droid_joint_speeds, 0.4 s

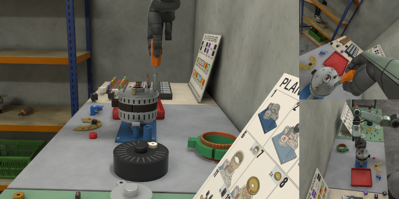R joints 31 39 65 38 -105 -87, 650 -205 257, 0 0 -100, 42 91 0, 27, tips 20 33 148, 31 79 150, 8 79 150, -13 50 68. Torso joints 817. Base. Camera 238 -950 323, 45 86 -25, 89 -46 2

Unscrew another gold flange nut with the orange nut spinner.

[0.01, -0.17, 0.31, -0.02, 0.14, 0.41, 0.70, -0.003, -0.004, 0.001, 0.000, 0.004, 0.000, 0.000, 0.004, 0.000, 0.000, -0.004, 0.024, 0.000, 0.000, 0.000, 0.000]
